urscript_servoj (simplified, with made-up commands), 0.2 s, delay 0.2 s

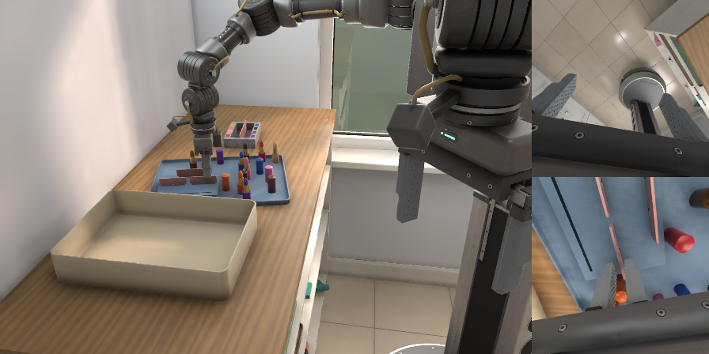R joints 86 55 -116 79 -61 3 -41, 508 -506 920, 0 0 -100, -40 -92 1, 13. L joints 132 35 -134 83 -78 35 128, 563 394 1259, 0 0 -100, 0 -100 0, 110. Torso joints 866. Base. Camera 868 657 1519, -37 -81 -46, -90 43 -3
right: servoj([1.4942, 0.9558, -2.0300, 1.3715, -1.0560, 0.0532, -0.7234])
right: rq_move(225)
left: servoj([2.3089, 0.6085, -2.3417, 1.4477, -1.3608, 0.6155, 2.2421])
left: rq_move(0)
set_torso([0.866])
set_base([0.000, 0.000, 0.0000])

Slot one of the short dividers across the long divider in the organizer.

right: servoj([1.4353, 0.9350, -2.0301, 1.3248, -1.0018, 0.0489, -0.7396])
right: rq_move(223)
set_base([0.000, 0.000, -0.0002])
